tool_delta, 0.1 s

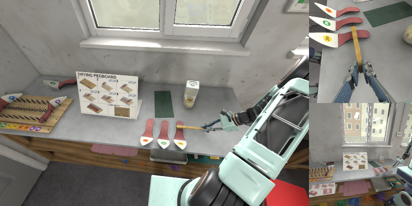R 316 708 405, -63 76 16, 12 -11 99, 13. Base. Head 6 49. Camera 757, 0 75 66, 100 0 0

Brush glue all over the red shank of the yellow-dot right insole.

R499477502491499492496 B500500500 E499500
